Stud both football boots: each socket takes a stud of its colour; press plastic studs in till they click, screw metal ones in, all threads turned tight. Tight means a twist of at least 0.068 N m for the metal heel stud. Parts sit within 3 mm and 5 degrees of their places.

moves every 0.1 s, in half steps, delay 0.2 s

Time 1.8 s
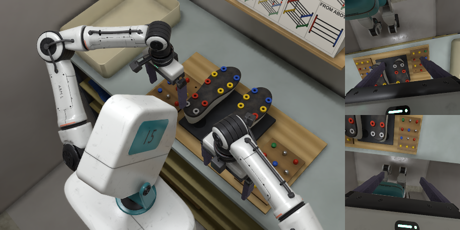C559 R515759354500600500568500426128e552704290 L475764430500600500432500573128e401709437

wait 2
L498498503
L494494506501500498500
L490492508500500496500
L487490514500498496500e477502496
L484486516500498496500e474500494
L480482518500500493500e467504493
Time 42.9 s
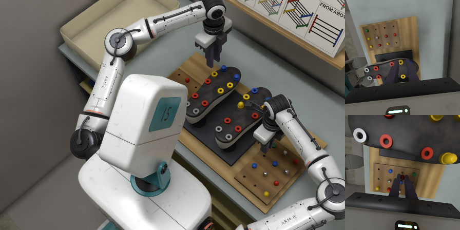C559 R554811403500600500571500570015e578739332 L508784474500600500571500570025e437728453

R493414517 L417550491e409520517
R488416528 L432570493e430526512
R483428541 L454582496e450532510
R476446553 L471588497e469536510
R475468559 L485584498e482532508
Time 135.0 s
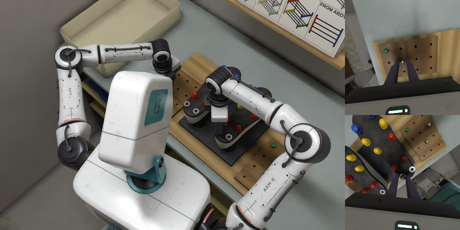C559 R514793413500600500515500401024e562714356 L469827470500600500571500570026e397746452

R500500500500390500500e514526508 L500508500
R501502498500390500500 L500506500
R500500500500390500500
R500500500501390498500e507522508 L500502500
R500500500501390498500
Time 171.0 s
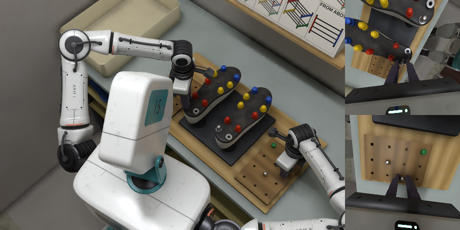C559 R571830386500600500571500570025e590748315 L488793439500600500478500402025e415707436

hold
hold
R500500500500500500475 L500500500500530500500
L500500500500560500500
L500500500500584500500e495520516
L500500500500600500500
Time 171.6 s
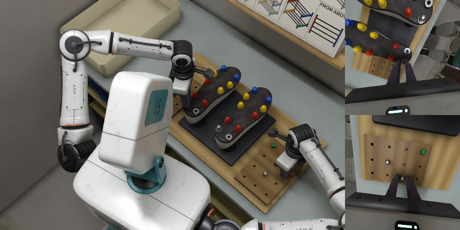C559 R571830386500600500571500570025e590748315 L488793439500600500463501407016e415710438

L500500500500608500500
L500500500500610500500e496526519
L500500500500610500500
L500500500500610500500e499524513
L500500500500610500500
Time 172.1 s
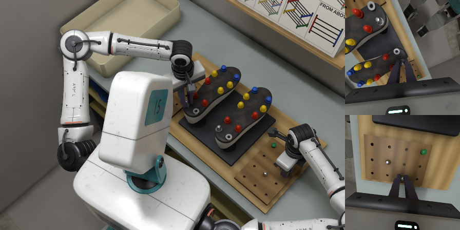C559 R571830386500600500571500570015e590748315 L488793439501600500403501476016e413717443

R500498500 L500500500500610500500
R500492500 L500500500500610500500e502522513
R498484499 L500500500500610500500
R498472499 L500500500500610500500
R500462500 L500500500500610500500e502518508
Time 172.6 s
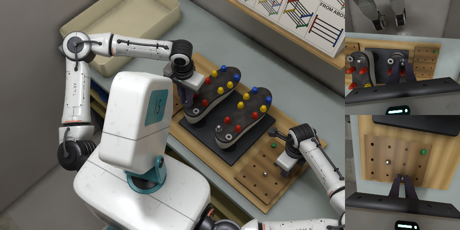C559 R571829386500600500571500570015e590748314 L488793439500600500430501571016e413723446

R502448501 L500500500500610500500
R500436500 L500500500500610500500
R500424500 L500500500500610500500e503518506
R500420500e494468499 L500500500500610500500
R500418500 L500500500500610500500
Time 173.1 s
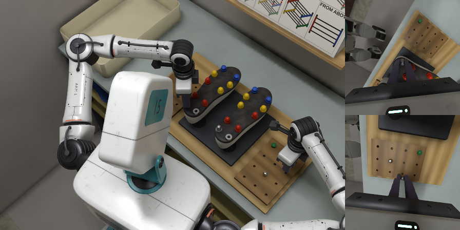C559 R571815386500600500571500570015e589744313 L488793439500600499525501597016e414729449

R500418500 L500500500500610500500
R500426500 L500500500500610500500e501514505
R500436500 L500500500500610500500
R500448500 L500500500500610500500
R500458500 L500500500500610500500e502514504
